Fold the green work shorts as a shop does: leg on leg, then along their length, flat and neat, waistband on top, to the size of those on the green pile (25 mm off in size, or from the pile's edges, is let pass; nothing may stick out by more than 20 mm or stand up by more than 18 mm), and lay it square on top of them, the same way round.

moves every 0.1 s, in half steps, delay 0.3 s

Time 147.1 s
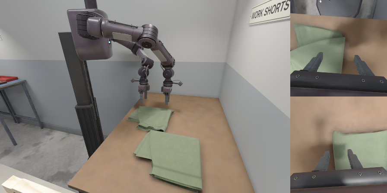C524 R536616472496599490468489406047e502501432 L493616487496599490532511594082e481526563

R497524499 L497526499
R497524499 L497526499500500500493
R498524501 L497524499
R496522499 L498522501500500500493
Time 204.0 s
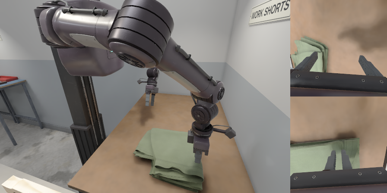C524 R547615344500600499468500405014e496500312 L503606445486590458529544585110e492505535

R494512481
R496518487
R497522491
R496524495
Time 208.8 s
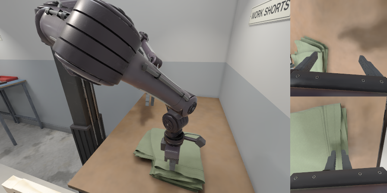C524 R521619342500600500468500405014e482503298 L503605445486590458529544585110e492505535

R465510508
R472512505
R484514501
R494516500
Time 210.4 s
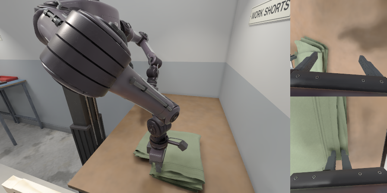C524 R509626345500600500468500405014e479507297 L503606445486590458529544585110e493505535

R496470501
R496468501499500498518
R502466499497500492500
R506464498495500485537
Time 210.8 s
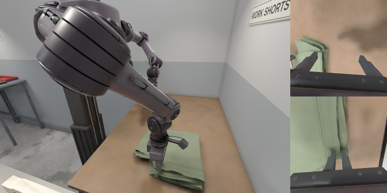C524 R509623344500600500468500405014e479505296 L504606445486590458529544585110e492505535

R508462499494500481500
R510462499493502479540
R513462500493500479537
R515462501494500481540
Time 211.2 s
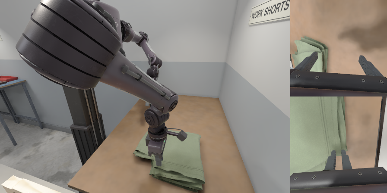C524 R510616345506600498468500405017e476502294 L503606445486590458529544585110e492505535

R515462501494500481500
R515464501494500481525e497486499
R516466503494500483500
R516470503495500485510
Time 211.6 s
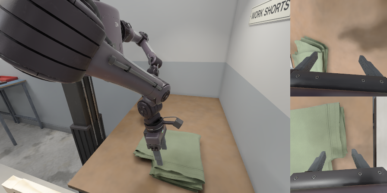C524 R513607345521597493468500405075e472499291 L503606445486590458529544585110e492505535

R513474502496500487500
R509478501497500491500
R504486501498500494500
hold
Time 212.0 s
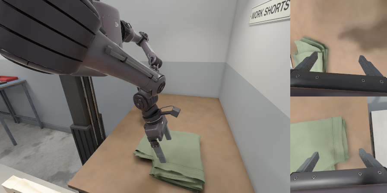C524 R517600345534593488468500405110e472496291 L503606445486590458529544585110e492505535

hold
hold
hold
hold
R498500501
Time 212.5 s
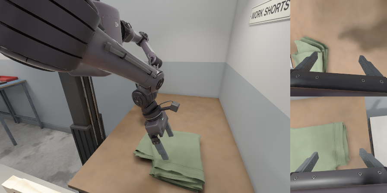C524 R518597345538591487468500405110e471496291 L503606445486590458529544585110e492505535

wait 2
R501492510
R503486520
R505482528501500502500
R507480534
R508478535501500502500
R506478536
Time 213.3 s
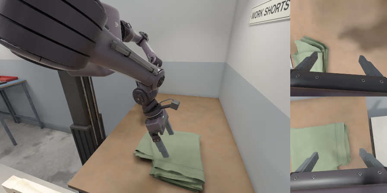C524 R519596347539591487468500405110e474496292 L503606444486590458529544585110e492505535

R508478535501500502500
R507480534e540486531
R505482528501500502500
R503486522
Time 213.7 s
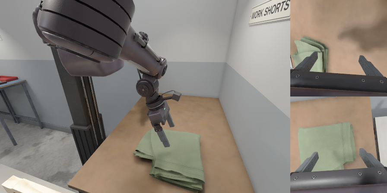C524 R521591356537592488468500405110e483495298 L503606445486590458529544585110e492505535

R500492513
hold
R497498499500500500500
hold
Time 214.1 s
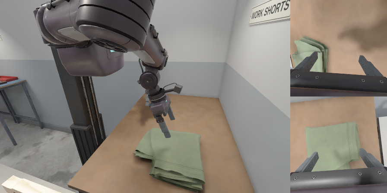C524 R523587362536593488468500405110e490493303 L503606445486590458529544585110e492505535

R497502497500500500493
R493510492501500504500
R487520487502500506500
R484528482503500508500
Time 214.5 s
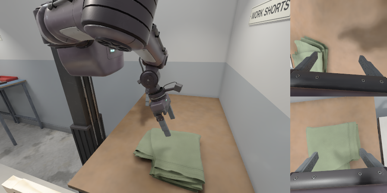C524 R523587363536593488468500405110e490492304 L503606445486590458529544585110e492505535

R483530480503500509493
R482532479503500509500
R482534479505500509493
R482536479506500511500
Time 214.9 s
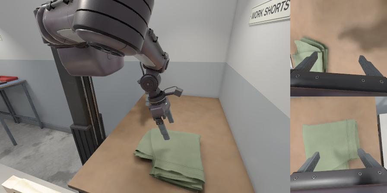C524 R521591360532594489468500405103e488494302 L503606445486590458529544585110e492505535

R480538479504500513493
R481538481504500513500
R484538482504500513493
R484536482504500513500
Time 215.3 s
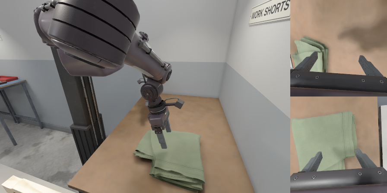C524 R518599356524597492467500405089e482498298 L503606445486590458529544585110e492505535

R482536485504500513493
R483534487504500513500
R485532488507500515493
R488532489504500513500e508506506
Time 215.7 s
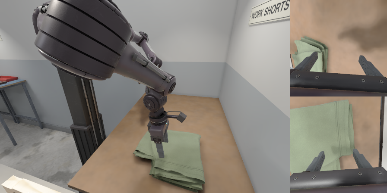C524 R514608352513599495468500405075e480501296 L503606445486590458529544585110e492505535

R489530491503500509493
R492528494502500506500
R492526494501500502493
R494522496
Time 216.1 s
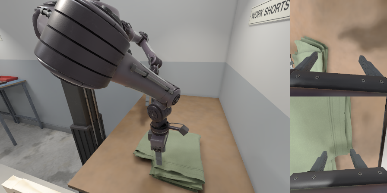C524 R511616349503600499468500405061e480503296 L503606445486590458529544585110e492505535

R495520497500500500493
R496516499
R499514498500500500493
R499512498
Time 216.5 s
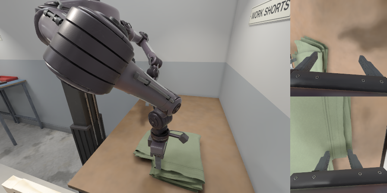C524 R510622348500600500468500405047e480506297 L503606445486590458529544585110e492505535

R496508501500500500493
R497506499
R497506499499500498493
hold
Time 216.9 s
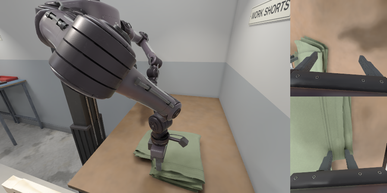C524 R510625348499600500468500405033e481508298 L503606445486590458529544585110e492505535

R497502499500500500494
hold
hold
hold
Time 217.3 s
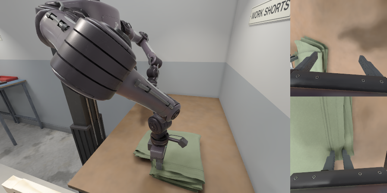C524 R510626348500600500468500405019e481509298 L503606445486590458529544585110e492505535

R496502495
R497502492
R497502491
R497502491
R497502491
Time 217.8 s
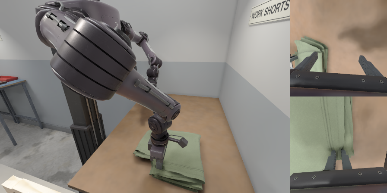C524 R510626348500600500468500405014e481509298 L503606445486590458529544585110e492505535

R497502491
R497502491
hold
hold
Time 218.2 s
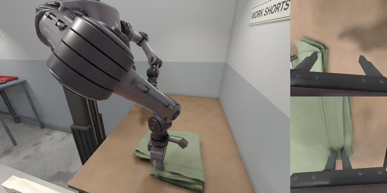C524 R510626347500600500468500405014e480508298 L503606445486590458529544585110e492505535

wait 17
R497502491
R496502489
R496502489
R494502489
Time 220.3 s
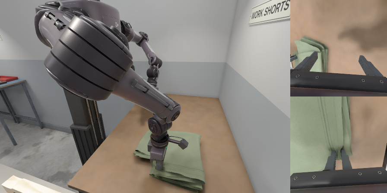C524 R510626347500600500468500405014e479508297 L503606445486590458529544585110e492505535

R494502487
R496502487
R496502489
R497502491
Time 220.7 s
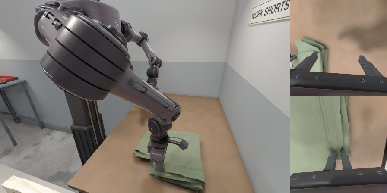C524 R510626345500600500468500405014e479508297 L503606445486590458529544585110e492505535

R495502491
hold
hold
hold
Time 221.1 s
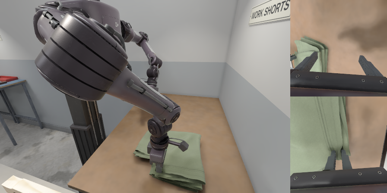C524 R509626344500600500468500405014e478508296 L503606445486590458529544585110e492505535

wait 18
R496494495
R496488495
R497482497
R497476499
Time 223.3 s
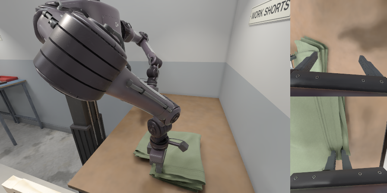C524 R509626344500600500468500405014e478508296 L503606445486590458529544585110e492505535

R499474498
R497476499
R497480499
R497484499
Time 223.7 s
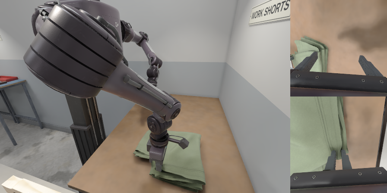C524 R509621343500600500468500405014e476506295 L503606445486590458529544585110e492505535

R498490501
hold
hold
hold
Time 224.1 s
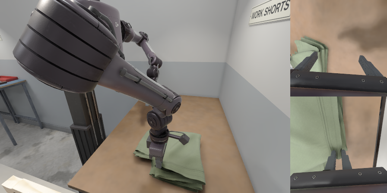C524 R509617343500600500468500405014e475503294 L503606445486590458529544585110e492505535

R497504499
R497510499
R497516497
R499518496
R499518498
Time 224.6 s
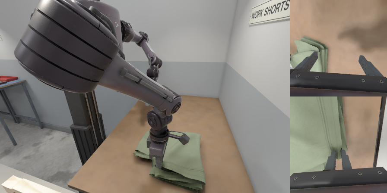C524 R509618343500600500468500405014e475504294 L503606445486590458529544585110e492505535

R497518499
R497516499e508504506
R497512497500500500506e508502506
hold
